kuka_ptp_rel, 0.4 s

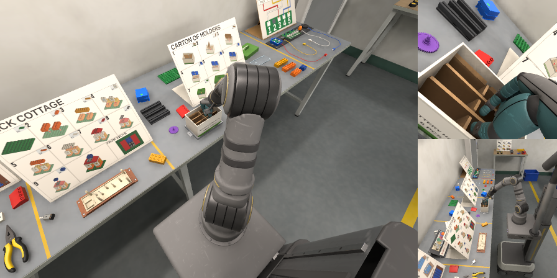R joints 56 22 16 114 35 25 -69, 421 -237 867, -10 2 -99, 99 -5 -10, 5, tips 13 27 105, 13 52 105, 5 37 62. Torso joints 506. Base. Head -40 55. Camera -5 112 1467, 44 -37 -82, -64 -77 0

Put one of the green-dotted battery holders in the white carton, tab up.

PTP_REL {A1 -0.38, A2 -4.91, A3 -2.68, A4 -3.22, A5 -2.80, A6 8.38, A7 5.25}
GRIP(5.0)
SET_thumb({thumb_x 0.2, thumb_y -1.0, thumb_z -0.1})
SET_index({index_x -0.2, index_y 1.2, index_z -0.6})
